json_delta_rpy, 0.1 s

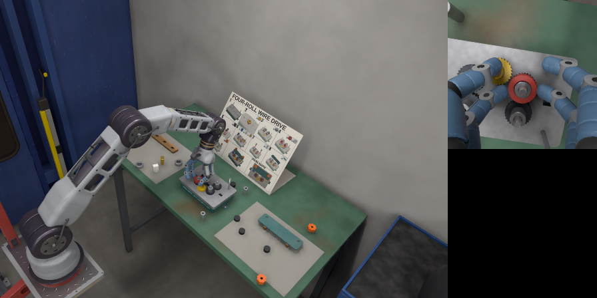R 877 -80 79, -35 -6 -93, -17 99 0, 44, tips 19 -30 146, 18 30 146, -18 25 146, -18 -25 146. Base. Camera 125 -819 1156, 59 48 -65, 69 -72 9

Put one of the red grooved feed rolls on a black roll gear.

{"arm": {"grip": 0.38, "middle": {"middle_x": 0.0, "middle_y": 1.4, "middle_z": 0.3}, "ring": {"ring_x": 0.0, "ring_y": -1.0, "ring_z": 0.1}}}
